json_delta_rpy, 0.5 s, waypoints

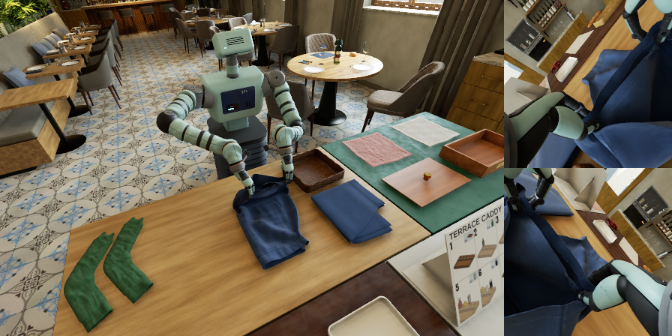R 597 -140 115, -4 -1 -100, 98 20 -4, 0, tips 14 36 103, 18 48 105, 5 48 105. L 586 46 118, -4 0 -100, -100 9 4, 0, tips 19 -38 103, 18 -47 105, 6 -43 104. Base. Camera 1330 -352 853, -75 24 -62, 35 93 -6

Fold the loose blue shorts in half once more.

{"right": {"position": {"x": -1.0, "y": -0.7, "z": 1.1}, "rotation": {"roll": 0.0, "pitch": -0.1, "yaw": 0.0}, "thumb": {"thumb_x": 3.6, "thumb_y": 30.1, "thumb_z": -19.1}, "index": {"index_x": -1.3, "index_y": -23.4, "index_z": -12.2}, "middle": {"middle_x": -1.1, "middle_y": -11.3, "middle_z": -5.7}}, "left": {"position": {"x": -1.2, "y": -0.6, "z": 0.7}, "rotation": {"roll": 0.0, "pitch": -0.1, "yaw": 0.0}, "thumb": {"thumb_x": -1.5, "thumb_y": -29.7, "thumb_z": -19.7}, "index": {"index_x": -1.2, "index_y": 23.3, "index_z": -12.5}, "middle": {"middle_x": -1.5, "middle_y": 8.6, "middle_z": -5.4}}, "base": {"forward": 103.3, "left": 1.3, "turn_left": 0.1}}
